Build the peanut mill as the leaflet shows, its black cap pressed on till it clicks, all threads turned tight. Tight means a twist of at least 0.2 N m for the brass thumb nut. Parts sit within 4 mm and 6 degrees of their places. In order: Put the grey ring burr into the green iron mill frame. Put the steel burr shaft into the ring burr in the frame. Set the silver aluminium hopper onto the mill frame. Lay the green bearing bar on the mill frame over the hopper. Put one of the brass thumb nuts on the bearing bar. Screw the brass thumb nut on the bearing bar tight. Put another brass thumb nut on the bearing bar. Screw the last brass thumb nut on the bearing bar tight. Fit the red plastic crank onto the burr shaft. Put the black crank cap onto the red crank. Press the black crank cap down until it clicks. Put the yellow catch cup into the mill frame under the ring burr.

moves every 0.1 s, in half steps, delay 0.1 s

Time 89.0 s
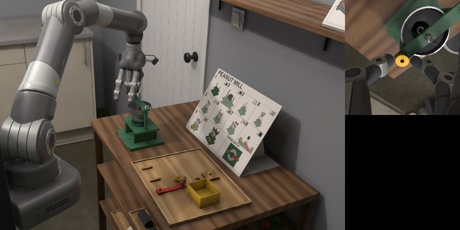C525 R465653636499600499469499405030t500472676i530608670m500525678r470605671e421562552

R502500499500396500500i500508494r500511491
R500500500500390500500r500507495
R500500500500390500500i500507494
R499500498500392500500i500505496
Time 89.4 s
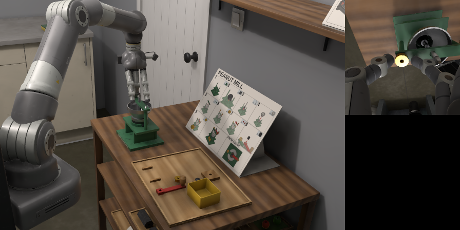C525 R465653636501600499529499404032t500471676i530615666m500527678r470622659e425560550

R499498498500394500500i500505496
R500500500500396500500i500508493
R500500500500396500500i500505496
R502500499500396500500i500504497
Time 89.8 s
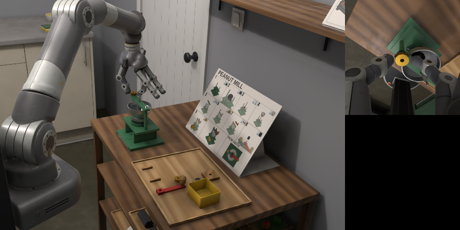C525 R465653636502600500594498466032t500471676i530621660m500527678r470624657e430558547

R502498499500396500500
R500498500500396500500
R499500498500398500500
R499500498498398501500
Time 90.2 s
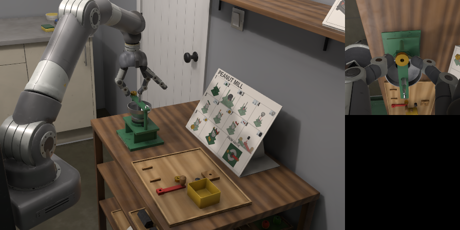C525 R465653636502600501594498535032t500471676i530624657m500527678r470624657e435557545

R500500500498398501500
R501500502500400500500e532504490
R502500499500400500500
R502500499500402500500
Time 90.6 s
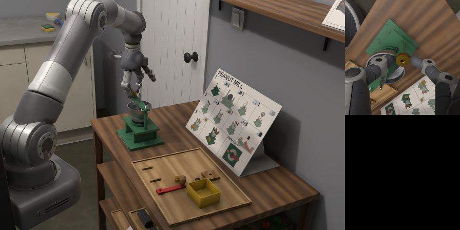C525 R465653637501600501541498591032t500471676i530624658m500527678r470624657e441558543

R500500500500402500500
R500500500500402500500
R502500499498402501500
R502500499498402501500
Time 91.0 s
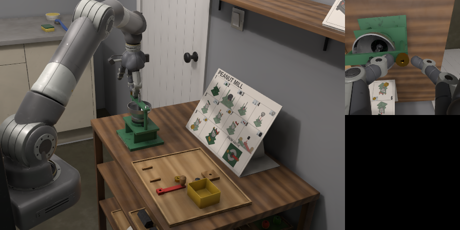C525 R465653637500600502466498594032t500471676i530624658m500527678r470624657e446559542

R500500500500400500500
R498500501500400500500
R500500500500402500500
R500500500500402500500t500505500m500496500
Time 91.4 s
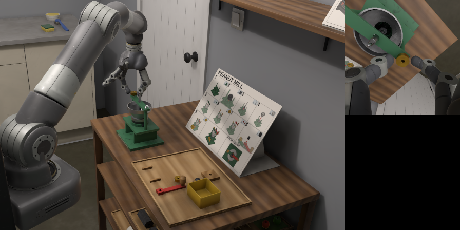C525 R465653636499600501406499535032t500471676i530624658m500527678r470624657e450561541

R502500499500402500500
R500500500500410500500m500496500
R500500500500446500500t500501500m500499500
R500500500500490500500t500506498i500499501m500490497r500497502
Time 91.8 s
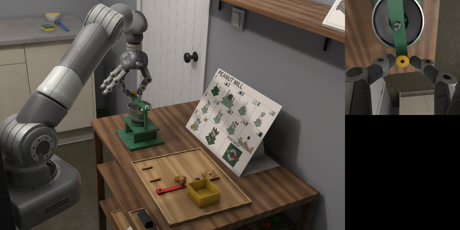C525 R465653636499600500407499463025t500475676i530624658m500523678r470624657e454563541

R500500500500542500500t500513495i500495504m500480492r500494505
R498500501500584500500t500517493i500491507m500475489r500493506
R500498500500598500500t500515494i500492507m500478491r500492506
R500498500500600500500t500515495i500492506r500492506
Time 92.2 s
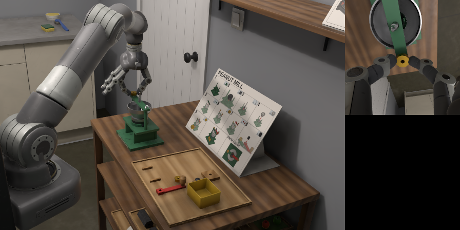C525 R465653636498600500401498488020t500477675i530619662m500521677r470620661e452562541

R500498500500600500500i500492505r500492506
R500498500500600500500i500492505r500492505
R500498500500598500500t500514495i500492505r500492505
R500498500500598500500i500492505m500479492r500492505
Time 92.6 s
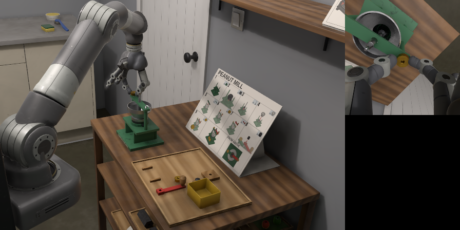C525 R465653636499600501420498560020t500477675i530609669m500521677r470610668e448560542

R500498500500600500500t500513495i500492505r500492505e486492500
R502498499500600500500m500480492r500493504
R502498499500598500500m500480493r500496502
R502498499500598500500t500512496i500499500r500498501
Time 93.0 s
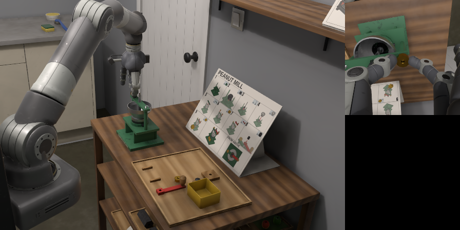C525 R465653636499600502484498599020t500477675i530600674m500521677r470601674e444558542

R502498499500600500500m500481493r500498501
R502498499499602498500
R502498499499602498500t500511496i500498501m500482493
R502498499500604500500i500497501m500483494
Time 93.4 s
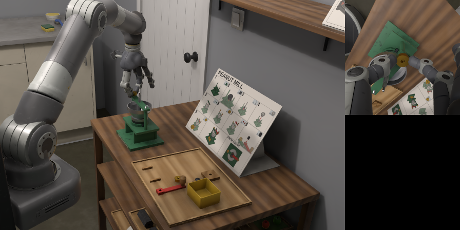C525 R464653637500600502549498587020t500477675i530599675m500521677r470598675e439558544

R503498498500604500500t500510496m500484494r500499500
R502498496500604500500i500497501
R500498497500604500500r500499500
R500498497500604500500r500498501
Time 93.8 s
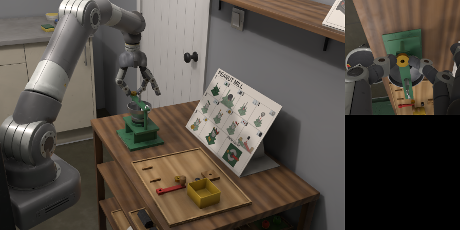C525 R465653637501600500599499516021t500477675i530596676m500521677r470597676e434558546

R500498497500604500500t500511496
R500498497499606498500
R500498497499608498500
R500498497500608500500
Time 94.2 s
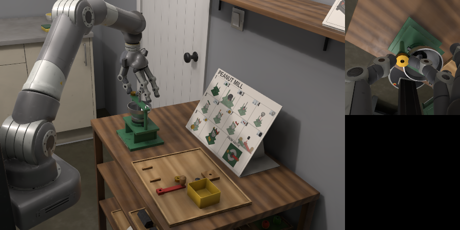C525 R465653637501600499580498440021t500477675i530595676m500521677r470595677e428559549

R500498497500608500500
R500498497500608500500t500506498m500492497
R499498498500608500500t500501500m500500501e483506507
R499498498500586500500t500499500m500502500
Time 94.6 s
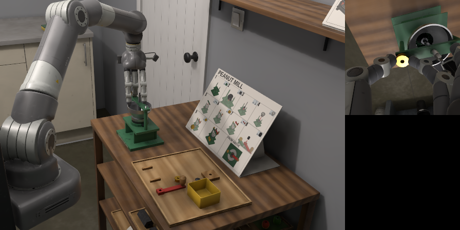C525 R465653637500600498519498402021t500477675i530595676m500521677r470595677e423561551

R499498498500542500500t500497500m500502500
R499500498500512500500t500497499m500503499
hold
Rt500498500
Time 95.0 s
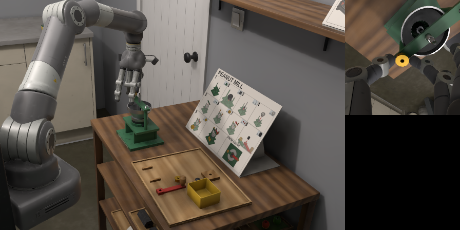C525 R465653637499600498469498405026t500474676i530595676m500523678r470595677e422561552

Ri500508496r500509496
Ri500519490m500501501r500517491
R500500500500474500500i500520488m500502501r500521487
R500500500500430500500i500516489r500517488
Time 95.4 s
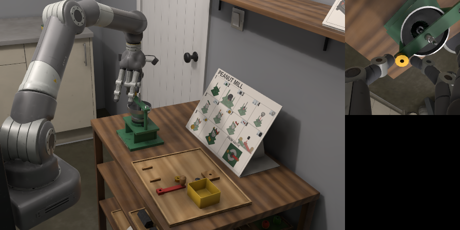C525 R465653636500600498472498404030t500472675i530608670m500526678r470606671e422561552

R500498500500400500500t500499500i500511492r500514489
R500498500500392500500i500509492
R500500500500392500500i500506495r500506495
R500500500500392500500i500504497
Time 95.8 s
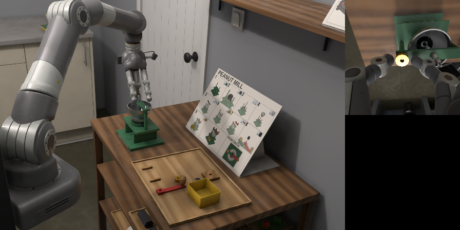C525 R465653636501600498535498406032t500471676i530621660m500527678r470622660e426560550

R499500498500392500500
R499500498500394500500
R500500500500396500500
R502500499500396500500
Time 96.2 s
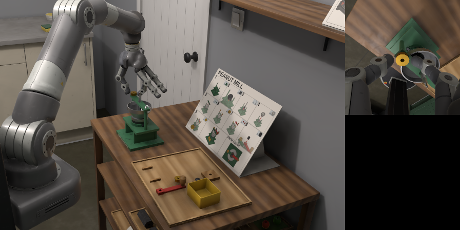C525 R465653636502600500596498472032t500471676i530625657m500527678r470625657e430558547

R502498499498396501500
R500498500498398501500
R500500500501398502500
R499500498501396502500
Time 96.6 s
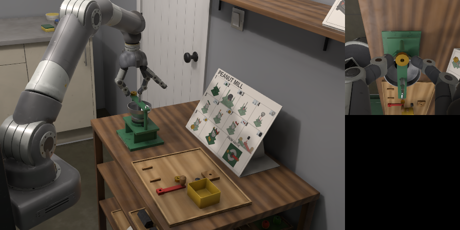C525 R465653637502600501587498549032t500471676i530624657m500527678r470625657e435558545

R500498497500396500500
R500500500500398500500
R500502500500402500500
R502500499500402500500
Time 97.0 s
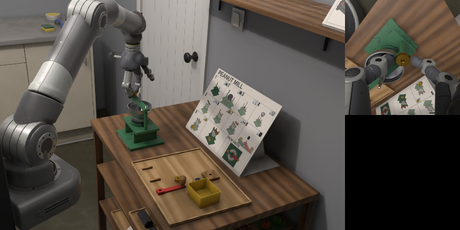C525 R465653636501600502535498594032t500471676i530624657m500527678r470625657e440557543

R502498499500402500500
R500500500500402500500
R500500500500402500500
R500500500500402500500
